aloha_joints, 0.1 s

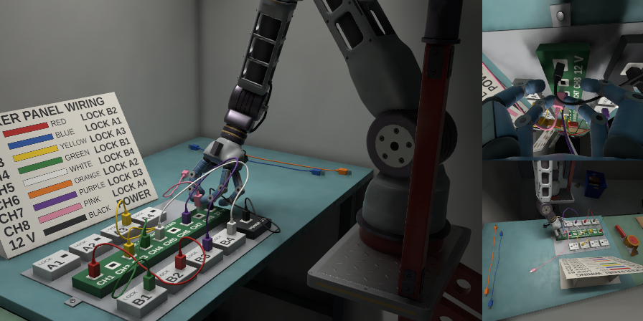R joints 13 30 130 64 34 112, 734 28 49, 16 47 -87, -99 8 -14, 46, tips 18 -31 130, 18 32 130, -18 7 142, -18 -19 147. Torso joints 391. Base. Camera 50 986 533, 50 -81 -31, -85 -53 1
[0.220, 0.528, 2.265, 1.114, 0.588, 1.947, 0.37, 0.018, -0.031, 0.130, 0.018, 0.032, 0.130, -0.018, 0.007, 0.142, -0.018, -0.019, 0.147, 0.391, 0.000, 0.000, 0.000]

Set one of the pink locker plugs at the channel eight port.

[0.222, 0.531, 2.284, 1.192, 0.574, 1.885, 0.37, 0.018, -0.030, 0.130, 0.018, 0.032, 0.130, -0.018, -0.004, 0.137, -0.018, -0.004, 0.141, 0.391, 0.000, 0.000, 0.000]
